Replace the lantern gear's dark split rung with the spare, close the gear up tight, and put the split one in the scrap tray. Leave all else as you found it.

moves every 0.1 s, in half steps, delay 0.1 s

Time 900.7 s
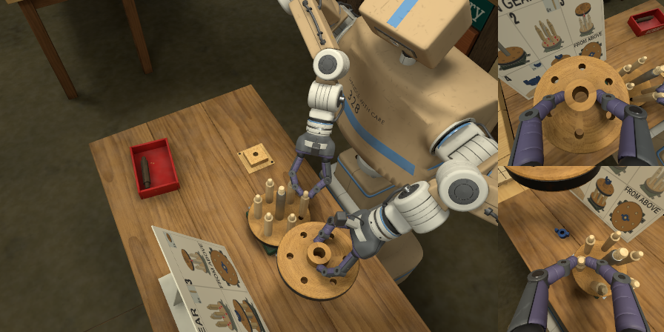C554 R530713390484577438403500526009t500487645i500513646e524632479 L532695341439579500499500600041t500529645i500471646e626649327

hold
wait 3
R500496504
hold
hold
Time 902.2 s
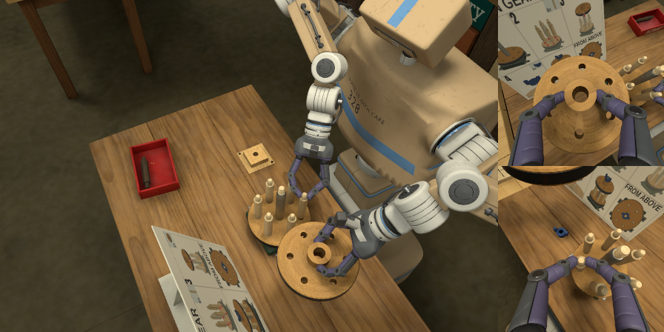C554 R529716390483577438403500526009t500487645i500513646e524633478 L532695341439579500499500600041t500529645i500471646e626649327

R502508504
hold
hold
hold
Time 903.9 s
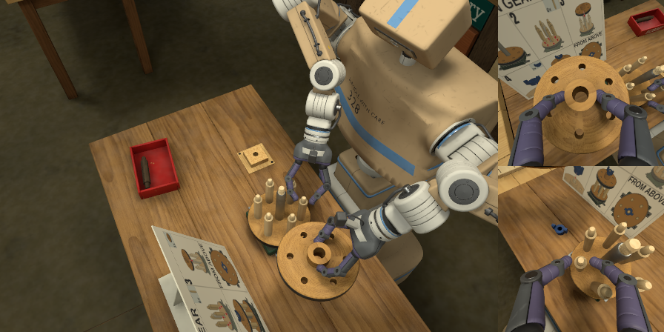C554 R529720390483577438403500526027t500478646i500521646e523635476 L532695341439579500499500600041t500529645i500471646e626649327

R502486504
R501472506
R500448513
R496432524t500494500i500507500
R479440550t500489500i500512500 L502494504
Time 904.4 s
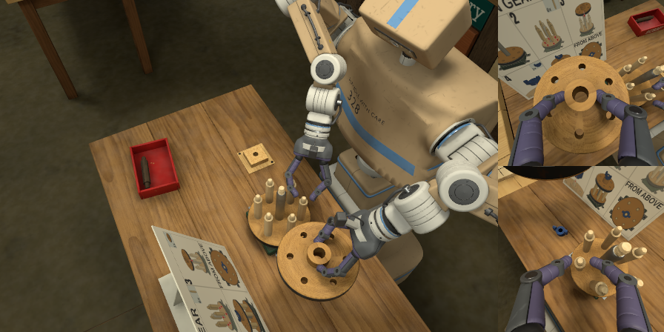C554 R529715391483577438403500526027t500478646i500521646e524632479 L532695341439579500499499600041t500529645i500471646e626649327

R463458575t500490500 L501494506
R450472590 L496494515
R447480594 L490492531
R446484595e470498599 L484490559
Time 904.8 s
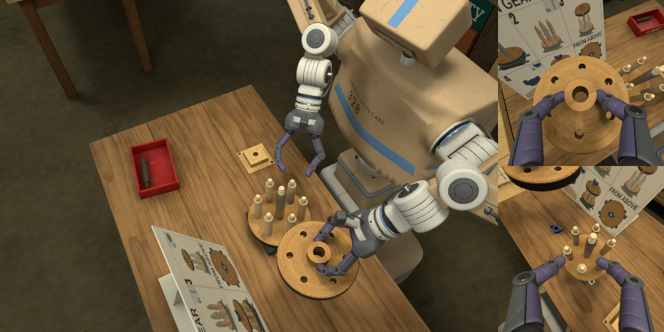C554 R522705404483576438403500526049t500467646i500532647e519627496 L532695342439579500499499600041t500529645i500471646e625649327

R446484597 L477490582
R448484596 L472488600498500501500
R447484594 L468488609
R446482595 L465486612e430448558
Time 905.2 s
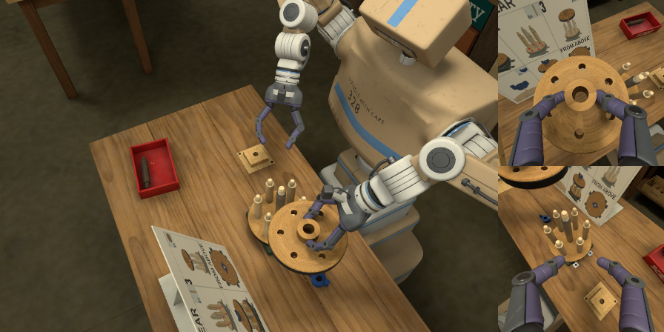C554 R511702423483576437403500526050t500467646i500533646e513628519 L527694357439579499499500600041t500529645i500471646e617642332

R446482592e486544604 L467488611e432450566
R452484585e490548591 L468486609
R459488573e493546574 L471492598
R471490551e495536549 L482514569
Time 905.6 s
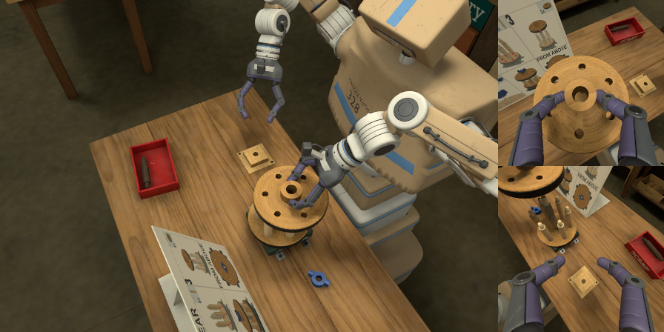C554 R499699442484576437403501526050t500467646i500533646e510637541 L519692380439579499499501600041t500529645i500471646e602631345

R482492533e495526527 L492538535
R493496512 L500542509
L503532501
L504514498
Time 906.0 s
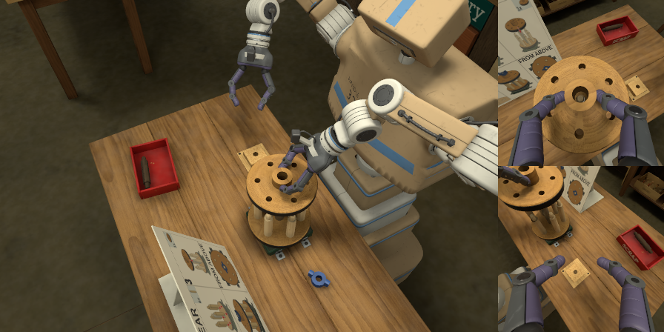C554 R494698450484577438403501526050t500467646i500533646e510643549 L515699390439579499499501600041t500529645i500471646e593630352

hold
hold
hold
hold
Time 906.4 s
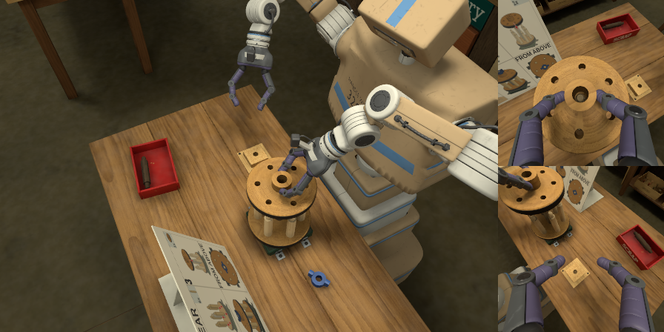C554 R494698450483577438403500526050t500467646i500533646e510643549 L515701390439579499499500600041t500529645i500471646e592631351

Li500541481
R504496498 L504496498
R505496496 L505496497
L505496497
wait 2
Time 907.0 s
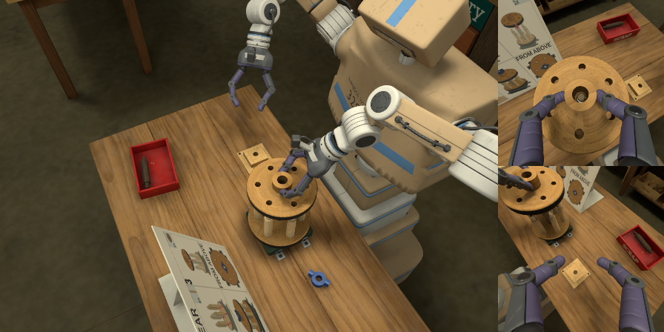C554 R495698450483577438403500526050t500467646i500533646e510642549 L516701390439579499499500600041t500529645i500471646e593631351

hold
L504504500500498500500
L504514500
L503524501
L503530501
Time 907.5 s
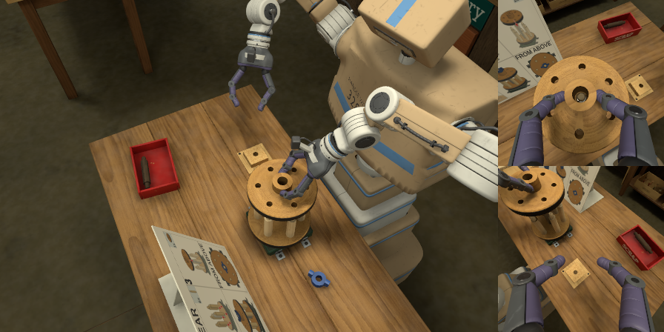C554 R495698450483577438403500526050t500467646i500533646e510642549 L516703390439579498498500600041t500529645i500471646e592632351

L504528500
L504522500
L504516500
L503518501
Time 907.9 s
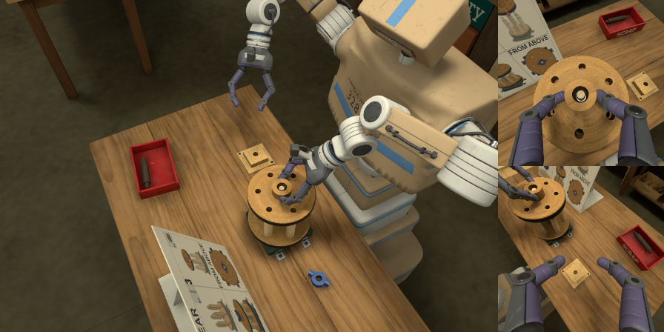C554 R495698450483577438403500526050t500467646i500533646e510642549 L516709390439579498498500600041t500529645i500471646e588634350

L503516501
L504516500
hold
hold
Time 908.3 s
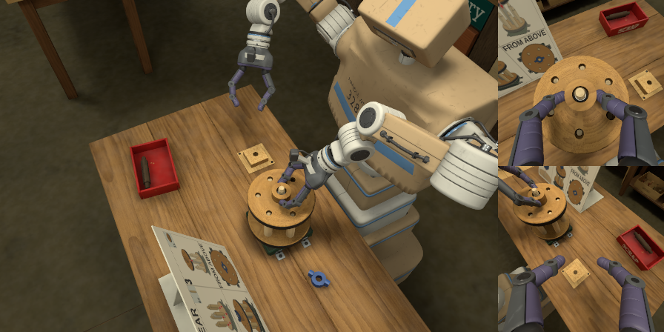C554 R495698450483577438403500526050t500467646i500533646e510642549 L516714390439579498498500600041t500529645i500471646e586636350

hold
L502498499t500479494i500532488
Lt500493498i500512497
Lt500501500i500499500
Lt500503500i500497500
Lt500504500i500495500
Lt500506500i500494500
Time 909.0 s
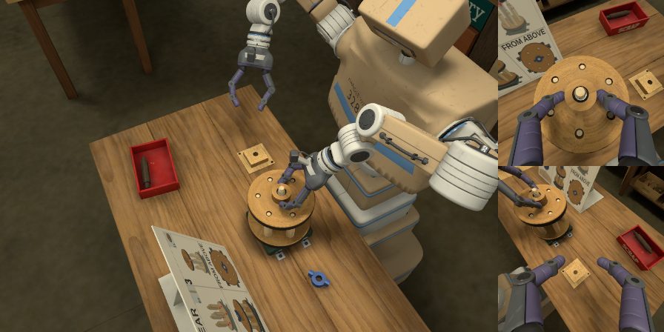C554 R495698450483577438403500526050t500467646i500533646e510642549 L516714390439579499498500600047t500532646i500468646e586637350

Li500496500
hold
L504496500
L504486500
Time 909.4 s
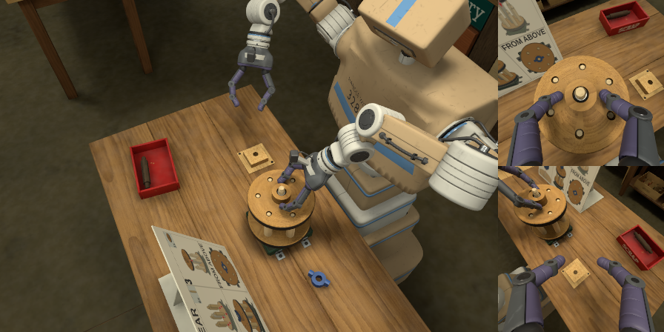C554 R495698450483577438403500526050t500467646i500533646e510642549 L516714390439579498498500600056t500537646i500464646e586637350

L506472499
L509446500
L513428496503496501500i500501500e542470504
L520436482512478497500t500496500i500506500
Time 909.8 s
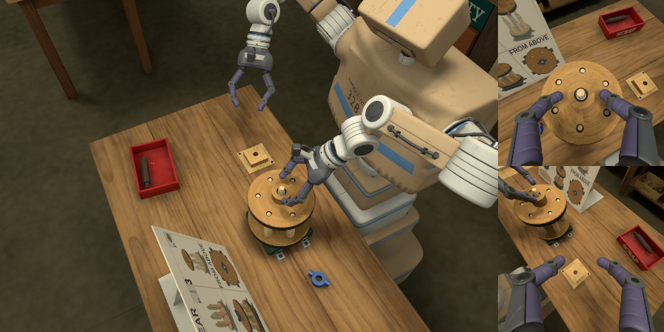C554 R495698450484577438403500526050t500467646i500533646e510642549 L517706390438579499498500600056t500537646i500464646e589634350

L527456463523460491500t500500501i500500501
L530480448531446490500t500495500i500507500
R502498499 L533496440534436488500t500501500i500498500
L532502438536434487500
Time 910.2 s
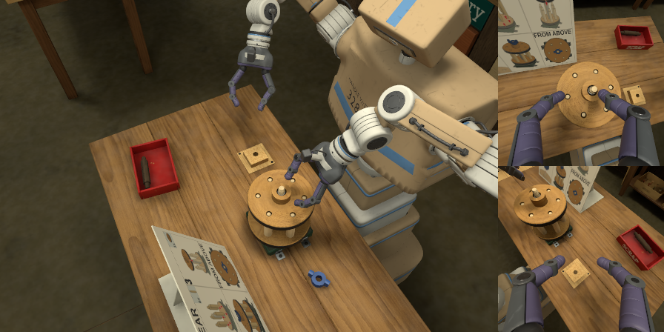C554 R495698450484577438403500526050t500467646i500533646e510642549 L522699381444583495467484593049t500534646i500468647e598631348

L533502440536434487500t500502500
L535502439534434488500e526512475
L533502440534434488500e525512477
L531506441534432488500
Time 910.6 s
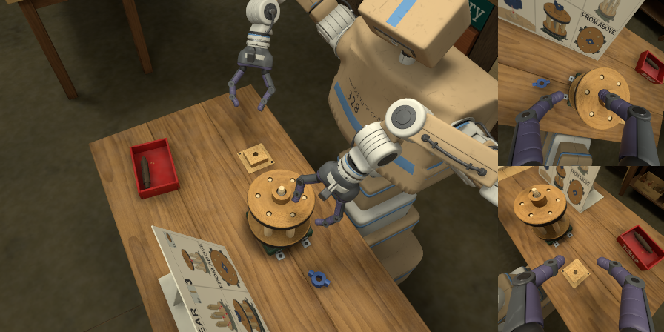C554 R495698450483577438403500526050t500467646i500533646e510642549 L529700368455589493427467559054t500536646i500465646e603634342

L528512447532434489500
L526522452530432488500e511508490
L523530460528430489500e505504496
L518536469523428489500
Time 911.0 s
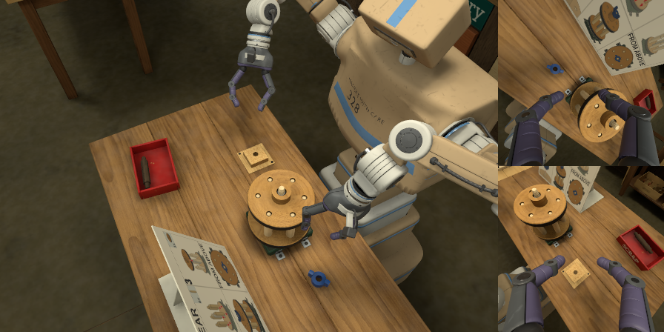C554 R495698450483577438403500526050t500467646i500533646e510642549 L535704357466594495406466508054t500536646i500465646e608637337

L513544476519428489500
L508554485517426490500e467514500
L506560490515426489500e464506508
L504564494513428489500e457512507
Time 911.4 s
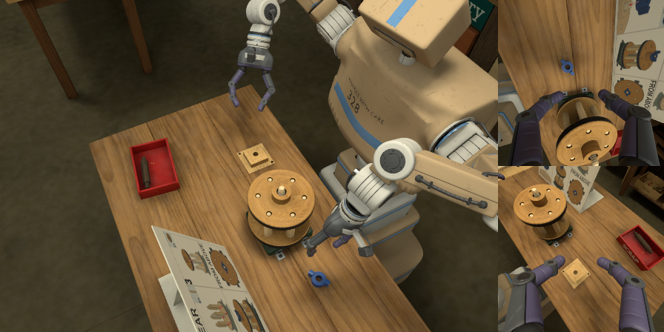C554 R495698450483577438403500526050t500467646i500533646e510642549 L537715352476597493414476455054t500536646i500465646e604640336

L503566496513426489500
L503568496513426489500
L504568494512426488500
L504562494513430489500
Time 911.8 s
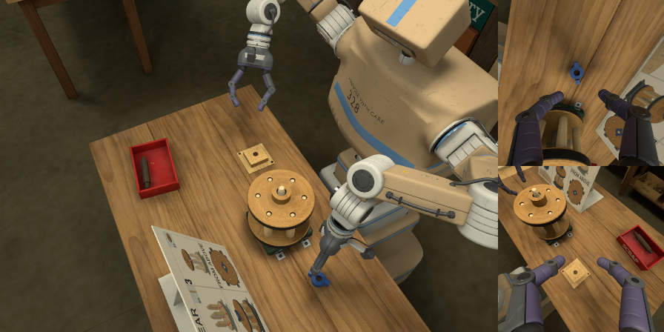C554 R495698450483577438403500526050t500467646i500533646e510642549 L538729351489599493448488415054t500536646i500465646e595644336

L504558494511434490500
L505548496509446491500
L503538496508456494500
L502524499505470497500
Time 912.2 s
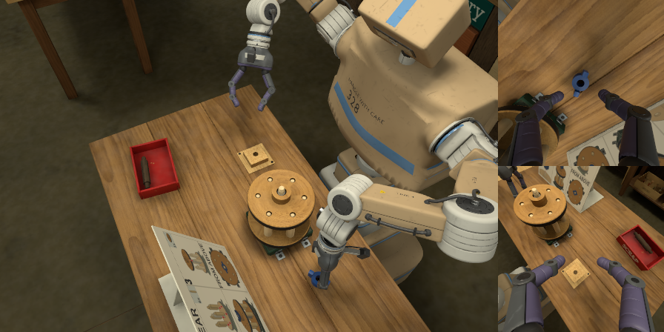C554 R495698450483577438403500526050t500467646i500533646e510642549 L539741350499600498489498401054t500536646i500465646e588653335

L502514499504482498500e492506502
L503504501e494498505
L503498501500498500500e495502503
Le496502502
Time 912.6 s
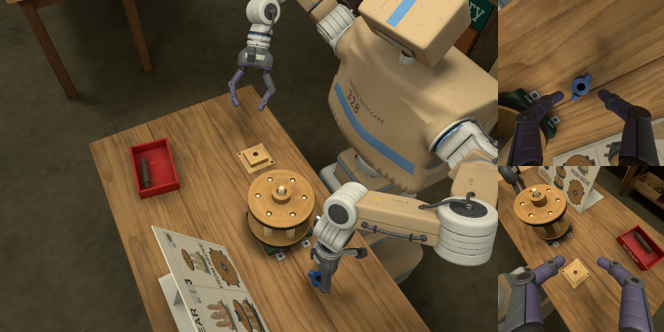C554 R495698450483577438403500526050t500467646i500533646e510642549 L539745350500600500501500400054t500536646i500465646e587655334

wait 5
L501498502
hold
hold
hold
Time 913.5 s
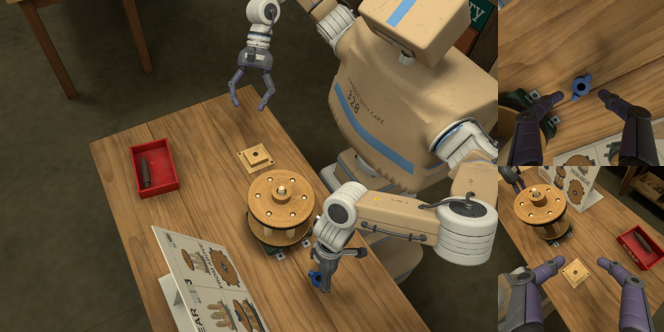C554 R495698450483577438403500526050t500467646i500533646e510642549 L539745350500600500501500400054t500536646i500465646e587655334

L503508501
L503518501
L503530501
L503538501
L503534501
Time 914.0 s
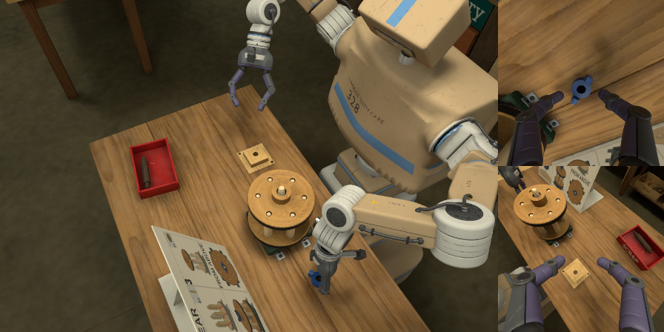C554 R495698450483577438403500526050t500467646i500533646e510642549 L539748350500600500501500400054t500536646i500465646e586657334

L503524501
L503512501
hold
hold
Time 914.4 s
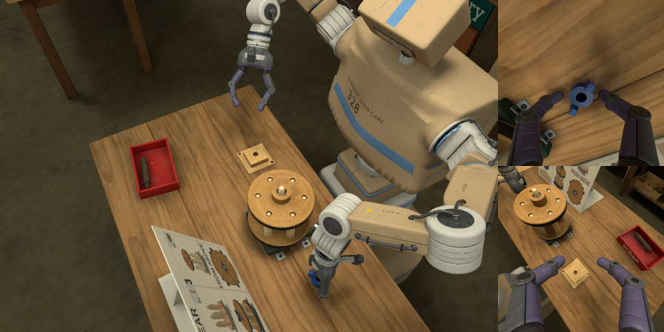C554 R495698450483577438403500526050t500467646i500533646e510642549 L539754350500600500501500400054t500536646i500465646e585661333

Lt500494500i500506500
Lt500488500i500512500
Lt500488500i500512500
Lt500496499i500505499
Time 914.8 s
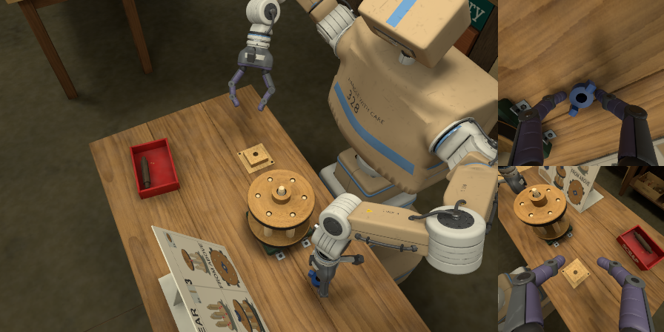C554 R495698450483577438403500526050t500467646i500533646e510642549 L539754350500600500501500400039t500527646i500472646e585661333

Lt500489496i500518494
Lt500479492i500532487
Lt500473489i500538482
hold
